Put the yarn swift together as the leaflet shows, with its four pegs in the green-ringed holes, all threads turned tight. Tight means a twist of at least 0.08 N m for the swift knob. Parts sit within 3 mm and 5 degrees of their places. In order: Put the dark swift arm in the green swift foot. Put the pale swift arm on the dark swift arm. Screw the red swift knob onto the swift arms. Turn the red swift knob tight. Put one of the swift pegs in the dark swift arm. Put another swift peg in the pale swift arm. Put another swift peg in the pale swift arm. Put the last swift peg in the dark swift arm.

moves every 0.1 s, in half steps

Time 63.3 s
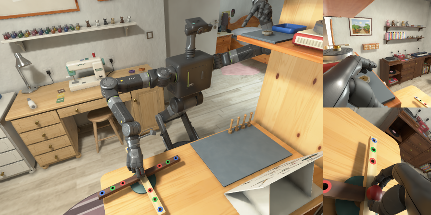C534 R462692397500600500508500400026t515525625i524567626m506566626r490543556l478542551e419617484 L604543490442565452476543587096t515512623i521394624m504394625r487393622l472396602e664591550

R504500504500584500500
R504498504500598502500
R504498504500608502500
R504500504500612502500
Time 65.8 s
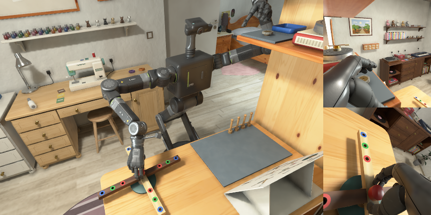C534 R462692398499600501497501400039t515520625i523573626m506574626r490541564l479539558e420618481 L604543490442565452476543587096t515512623i521394624m504394625r487393622l472396602e664591550

R502496498498424498500l500500502
R502496498498434498500r500500502l500500501
R502496498498438500500
R502498498500438500500
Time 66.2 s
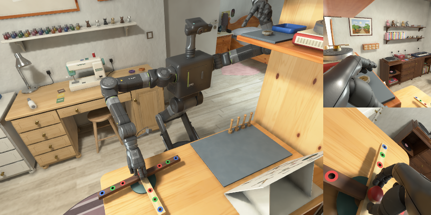C534 R462692397499600500542501409039t515520625i523573626m506574626r490541566l479539559e419616484 L604543490442565452476543587096t515512623i521394624m504394625r487393622l472396602e664591550

R502498500500436500500
R502498500500436500500
R502498502500434500500
R504498502500422500500
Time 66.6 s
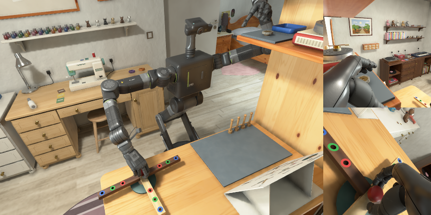C534 R462692397499600501578501437039t515520625i523573626m506574626r490541566l479539559e420619481 L604543490442565452476543587096t515512623i521394624m504394625r487393622l472396602e664591550

R504496502500410498500
R506496500500398498500
R504498502500388500500e557532419
R504498502500382500500
